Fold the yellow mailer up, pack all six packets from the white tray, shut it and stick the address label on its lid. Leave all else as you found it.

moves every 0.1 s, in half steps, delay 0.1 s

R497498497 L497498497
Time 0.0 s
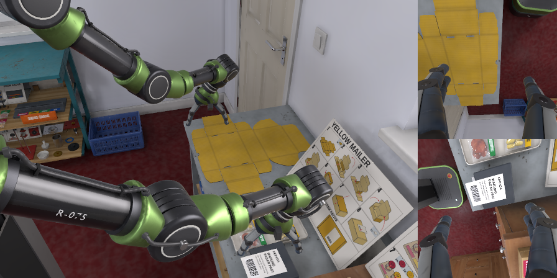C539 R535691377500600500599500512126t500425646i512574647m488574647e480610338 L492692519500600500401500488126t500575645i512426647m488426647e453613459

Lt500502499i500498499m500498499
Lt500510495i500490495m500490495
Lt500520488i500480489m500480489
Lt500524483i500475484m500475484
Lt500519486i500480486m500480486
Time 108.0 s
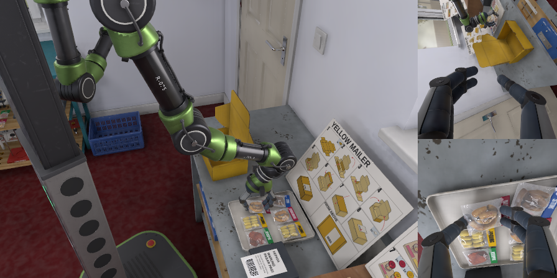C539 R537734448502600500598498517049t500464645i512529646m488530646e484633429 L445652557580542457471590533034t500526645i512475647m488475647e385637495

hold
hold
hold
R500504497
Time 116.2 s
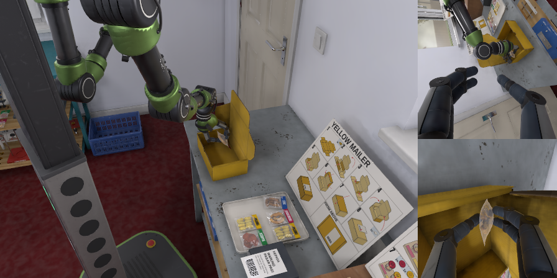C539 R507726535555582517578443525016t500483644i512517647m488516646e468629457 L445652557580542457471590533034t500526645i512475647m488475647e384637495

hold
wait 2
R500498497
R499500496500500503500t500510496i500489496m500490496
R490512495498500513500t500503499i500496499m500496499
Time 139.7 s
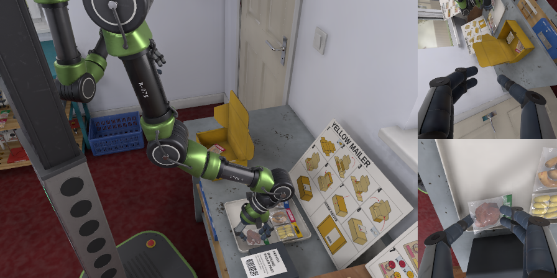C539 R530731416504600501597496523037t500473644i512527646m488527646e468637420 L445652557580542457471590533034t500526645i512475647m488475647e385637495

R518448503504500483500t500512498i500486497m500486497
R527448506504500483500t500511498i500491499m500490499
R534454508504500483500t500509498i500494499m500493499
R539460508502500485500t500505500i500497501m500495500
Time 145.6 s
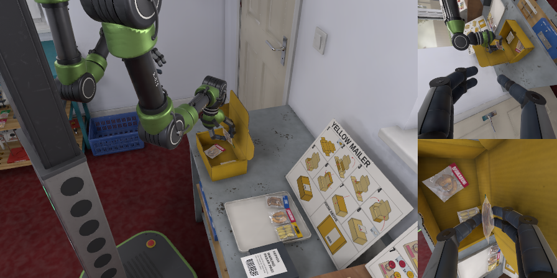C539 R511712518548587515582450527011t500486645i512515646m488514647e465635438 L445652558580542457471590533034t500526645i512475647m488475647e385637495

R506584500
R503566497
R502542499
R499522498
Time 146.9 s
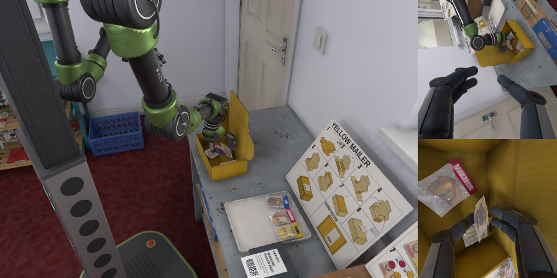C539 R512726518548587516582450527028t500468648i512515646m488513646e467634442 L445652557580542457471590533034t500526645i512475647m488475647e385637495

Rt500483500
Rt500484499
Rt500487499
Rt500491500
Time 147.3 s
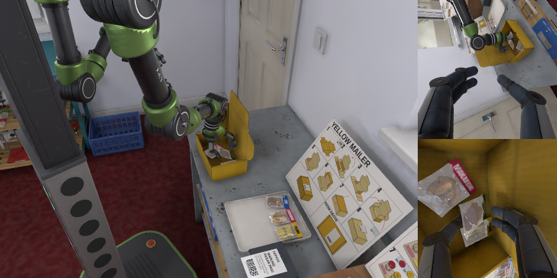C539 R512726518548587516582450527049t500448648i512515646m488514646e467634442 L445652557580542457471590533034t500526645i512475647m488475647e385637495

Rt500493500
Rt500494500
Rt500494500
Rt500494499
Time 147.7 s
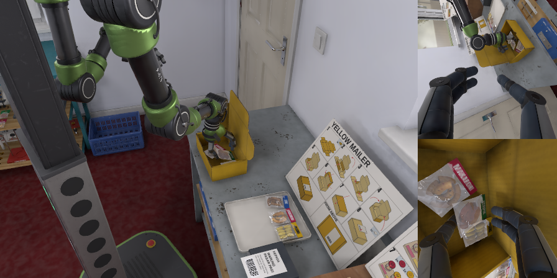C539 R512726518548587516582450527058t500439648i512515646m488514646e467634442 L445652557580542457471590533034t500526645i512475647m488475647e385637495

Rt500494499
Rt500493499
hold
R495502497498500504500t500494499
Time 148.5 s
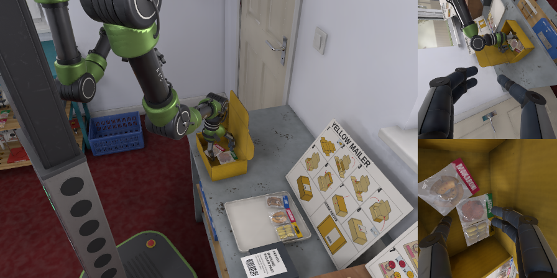C539 R511727518544589514584454528072t500425646i512515646m488514646e468634444 L445652557580542457471590533034t500526645i512475647m488475647e385637495

R495434497498500507500
R490394495500500506500
R486378493
R489404494
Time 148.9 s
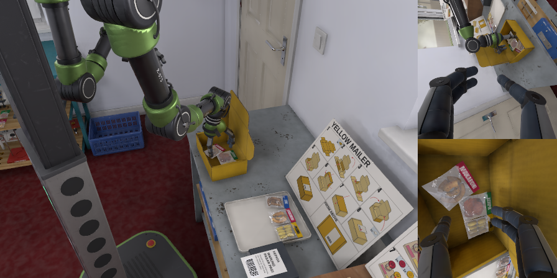C539 R510717518539591513586458528072t500425646i512515646m488514646e466635440 L445652558580542457471590533034t500526645i512475647m488475647e385637495

R493444495498500501500
hold
R499492498
hold
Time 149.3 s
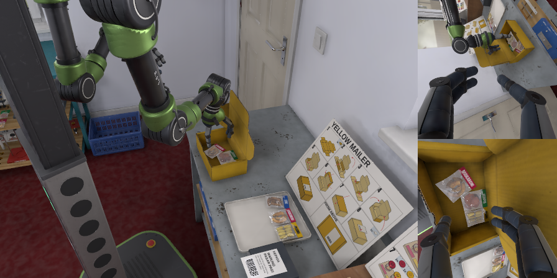C539 R509708517539591513587459529072t500425646i512515646m488514646e465635438 L445652557580542457471590533034t500526645i512475647m488475647e385637495

hold
R495496443497500500500t500506500i500527501m500527501
R494494391494502502500t500512500i500527500m500529500
R502500341493502504500
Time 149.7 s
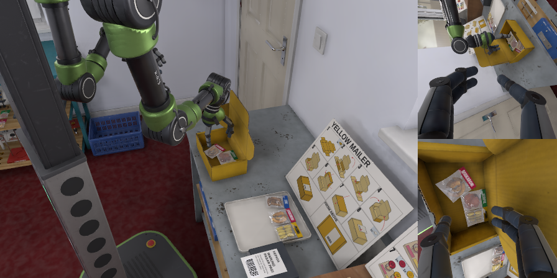C539 R509707514539591512587460529079t500428646i512525648m488524648e463636434 L445652558580542457471590533034t500526645i512475647m488475647e385637495

R515506324491502505500t500510499i500511499
R531512318491504508500t500510499
R547514320489504509500t500511500
R570516332491504511500t500512500
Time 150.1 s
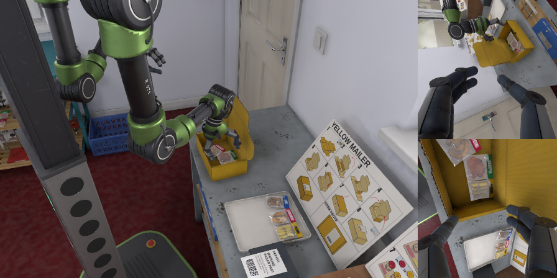C539 R512708488535593508588464529083t500442645i512542647m488542647e456637419 L445651557580542457471590533034t500526645i512475647m488475647e385637495

R591516346492504512500t500512500
R611518357493504514500t500502500i500498500m500498500
R625516363495506515500t500506500i500494500m500493500
R632516365497506518500t500501500i500499500m500499500
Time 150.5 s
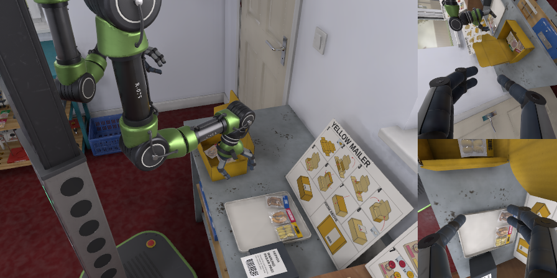C539 R526711464529596504591471529072t500452646i512542647m488542646e456637420 L445652557580542457471590533034t500526645i512475647m488475647e385637495

R636516367499508520500t500509500i500496500m500496500
R637516368500508521500t500502500i500504500m500504500
R630514375502508520500i500503500
R595508405
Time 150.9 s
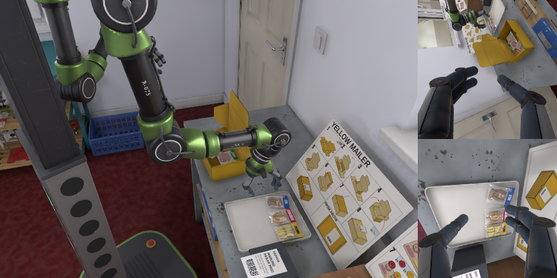C539 R546714445518598503595481526065t500458646i512540647m488540647e475636425 L445652557580542457471590533034t500526645i512475647m488475647e385637495

R556502443
R521500476500502503500
hold
hold
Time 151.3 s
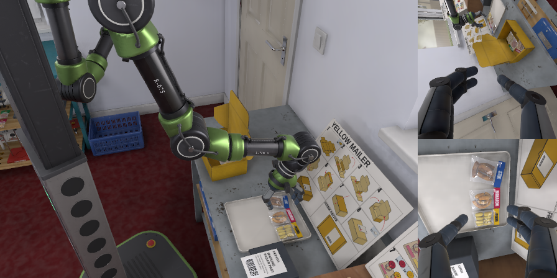C539 R556715435513599504596486524068t500456646i512542647m488542647e483634424 L445652557580542457471590533034t500526645i512475647m488475647e385637495

R500498500
hold
R500510500e503510500 L499510498e501510502
R499524498e501526502 L499526498e500526500
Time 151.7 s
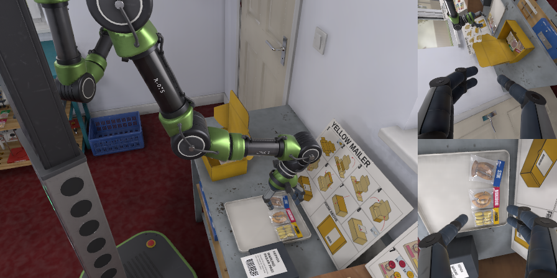C539 R556715435513599504596486523069t500456646i512542647m488542647e483634424 L445652557580542457471590533034t500526645i512475647m488475647e385637495

R499540498e500542500 L499540498e500542500
R499544498e500548500 L497546500e501548502
R499536498e500540500 L497536500e500540503
hold
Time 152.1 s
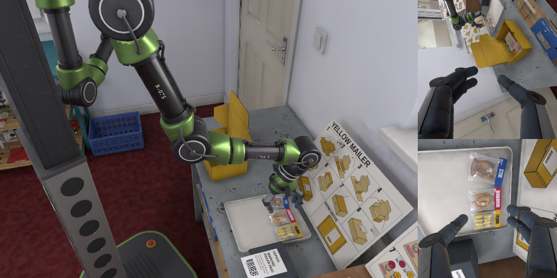C539 R556721435513599504596486523069t500456646i512542647m488542647e483640424 L445658557580542457471590533034t500526645i512475647m488475647e384643495

hold
hold
hold
R499524508496504511500
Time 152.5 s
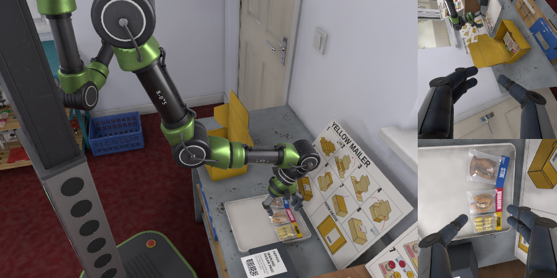C539 R556723435514599504596486523069t500456646i512542647m488542647e483641424 L445659557580542457471590533034t500526645i512475647m488475647e385645495

R500544518496506522500
R500558518494506524500
R501556513496504520500
R498544504
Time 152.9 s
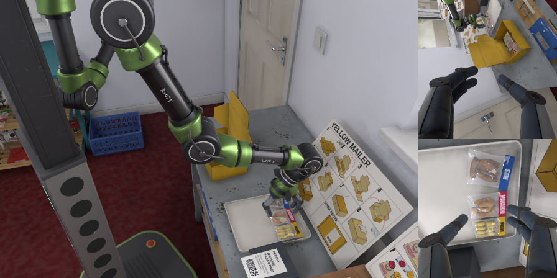C539 R556729437504600501598496521069t500456646i512542647m488543647e495637427 L445659557580542457471590533034t500526645i512475647m488475647e385645495

R497532500
R496520498
R499512498
hold
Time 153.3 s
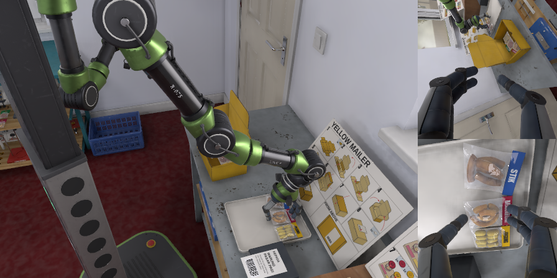C539 R556734438501600500598499521069t500456646i512542647m488543647e499635428 L445659557580542457471590533034t500526645i512475647m488475647e385645495

hold
hold
Ri500501500
hold
hold
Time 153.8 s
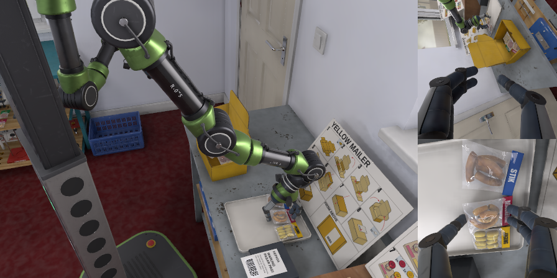C539 R556735438501600501598499521068t500456646i512542646m488543647e500634428 L445659557580542457471590533034t500526645i512475647m488475647e385645495

Rt500508500i500491501m500492500
Rt500512500i500488501m500488500
Rt500512500i500488501m500488500
R494502500t500499500i500488500m500488500
Ri500488500m500488500
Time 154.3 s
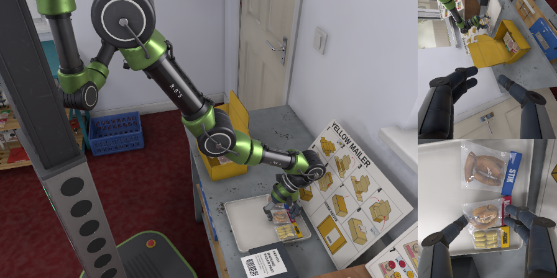C539 R556734438502600501598498520058t500462646i512538647m488535647e499635428 L445659557580542457471590533034t500526645i512475647m488475647e385645495

Ri500488500
Ri500489500m500494500
R493502498t500500499i500494500m500494500
R493488498500500500500t500500499i500494500m500499500
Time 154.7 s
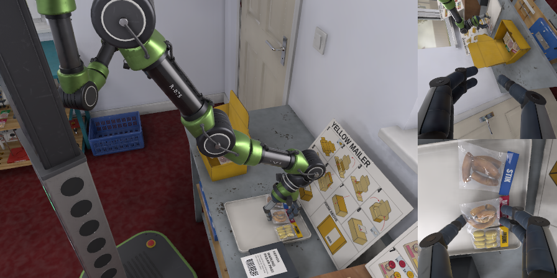C539 R557734438502600501598497520055t500457646i512531647m488528647e499635428 L445659557580542457471590533034t500526645i512475647m488475647e385645495

R493472498500500497500
R500456500501500492500i500493499
R508446501502500487500t500507500i500495498m500494498
R517444504502500485500t500514499i500492497m500488497
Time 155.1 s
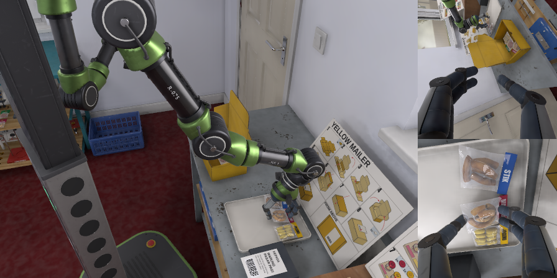C539 R557730438505600501598495520052t500457645i512525647m488527647e493638427 L445659557580542457471590533034t500526645i512475647m488475647e385645495

R525448504504500483500t500503501i500499500m500497500
R534454508504500483500t500507501i500501501
R538460507502500485500t500504500i500502501m500503501
R538468507t500508498i500496499m500497499
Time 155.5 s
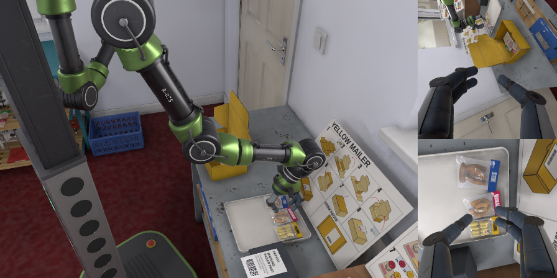C539 R561722439513599503597486520039t500466646i512522646m488522646e489639426 L445659557580542457471590533034t500526645i512475647m488475647e385645495

R535476506t500503500i500501500m500501500
R525484504t500504501
Rt500503501
Rt500504500
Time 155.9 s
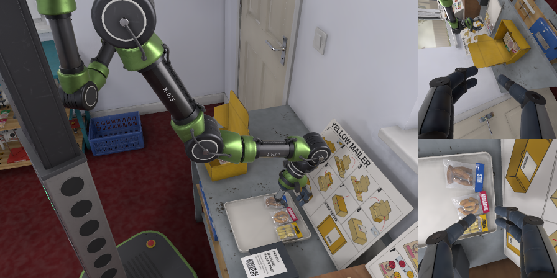C539 R566719440517599503597483520034t500472646i512522646m488522646e492638427 L445659557580542457471590533034t500526645i512475647m488475647e385645495

Rt500505498i500496499m500497499
Rt500502500i500500501m500501500
hold
Ri500502501
Ri500501500
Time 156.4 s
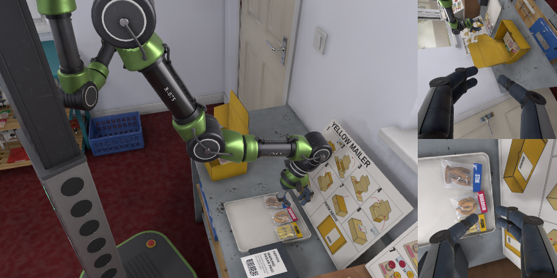C539 R566719440517599503597483520031t500475645i512523647m488523646e492638427 L445659557580542457471590533034t500526645i512475647m488475647e385645495

hold
R497498500
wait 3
R472520495498496507500t500496500i500505500m500504500
R450540491496492517500t500487500i500513500m500513500
R440556489494488524500t500482500i500519500m500518500
R452556491494486527500t500485500i500515500
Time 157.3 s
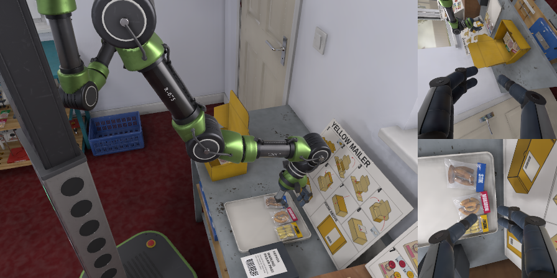C539 R562722439512599502597488523044t500468646i512530647m488530646e492638427 L445659557580542457471590533034t500526645i512475647m488475647e385645495

R472554495496490522500
R486550496496494520500m500504500
R493542498
R496532498
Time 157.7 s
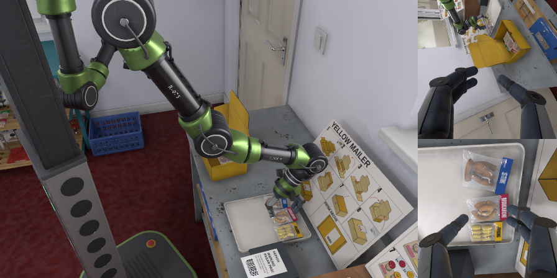C539 R558731438500600500596500528068t500457646i512542647m488542646e501634429 L445659557580542457471590533034t500526645i512475647m488475647e385645495

R497520500
R497512500
hold
hold
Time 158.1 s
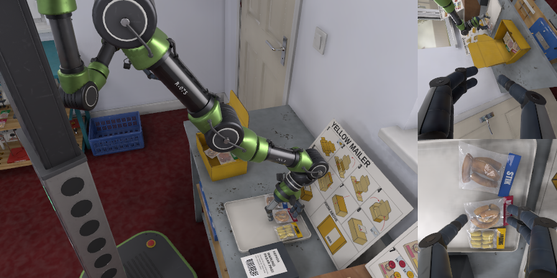C539 R558734438498600500596502528068t500457646i512542647m488542646e504632429 L445659557580542457471590533034t500526645i512475647m488475647e385645495

hold
hold
R497502500500500500500t500504500i500496500m500496500
Rt500512500i500488500m500488500
Rt500512500i500488500
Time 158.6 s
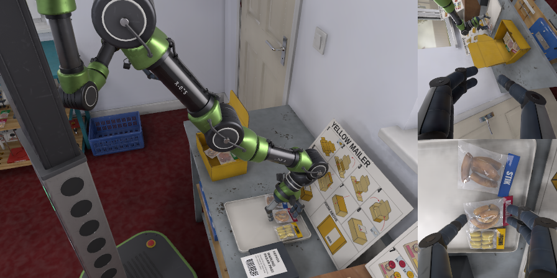C539 R558735438499600500596501528065t500458646i512541646m488541646e504632429 L445659557580542457471590533034t500526645i512475647m488475647e385645495

R494502500500500497500t500504500i500488500m500488500
Rt500498500i500488500m500488500
Ri500488500m500488500
Rt500508498i500497499m500497499
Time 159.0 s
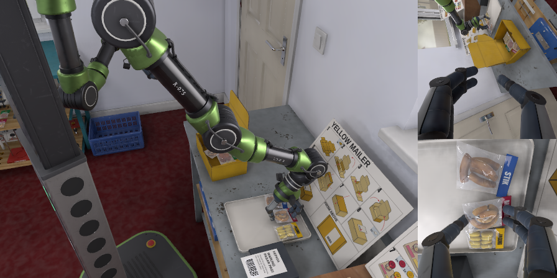C539 R558734438501600500596499528056t500460646i512533647m488533647e502633429 L445659557580542457471590533034t500526645i512475647m488475647e385645495

Rt500516497i500494498m500495498
Rt500522495i500491497m500492497
Rt500519496m500490498
Rt500518497i500488498m500488498
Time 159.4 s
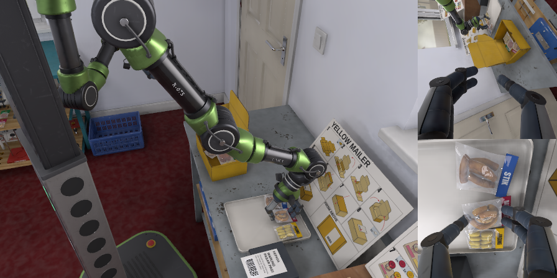C539 R558734438501600500596499528050t500464644i512532646m488531646e502633429 L445659557580542457471590533034t500526645i512475647m488475647e385645495

Ri500488498
hold
R499500498
R502484499502500499500
R506468500503500495500
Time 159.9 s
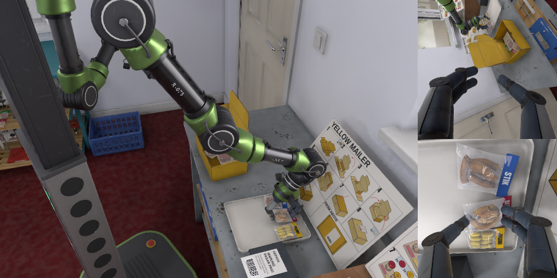C539 R558734438501600500596498528048t500466645i512532646m488532646e501634429 L445659557580542457471590533034t500526645i512475647m488475647e385645495

R510454502504500489500
R514450504504500486500t500515497i500486497m500485497
R517452504504500483500t500513497i500485497m500486497
R521456506504500483500t500512497i500487497m500486497
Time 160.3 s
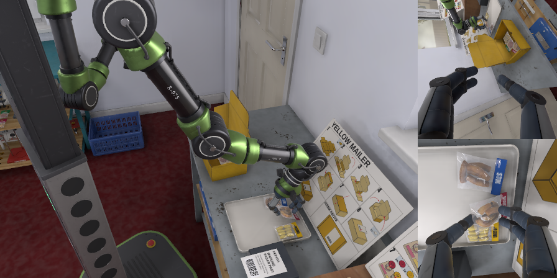C539 R560727439508600502596492528031t500475644i512523644m488523645e494637427 L445659557580542457471590533034t500526645i512475647m488475647e385645495

R525462507504500483500t500511498i500490499m500488498
R528468507504500486500t500510498i500492499m500490498
R531474508t500510498i500493499
R528480507t500510498i500492498m500492498
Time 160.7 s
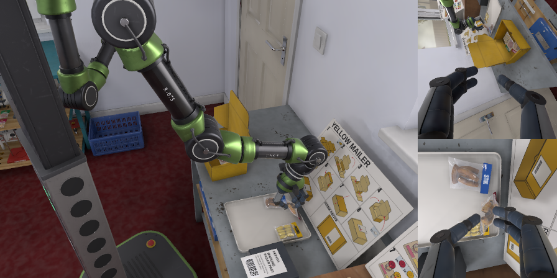C539 R565722440516599504595484528019t500481643i512517644m488517644e491638427 L445659557580542457471590533034t500526645i512475647m488475647e385645495

R521486506t500508499i500493499m500493499
Rt500505499i500496500m500496500
Rt500502500i500499501m500499501
Rt500500501i500501500m500500501
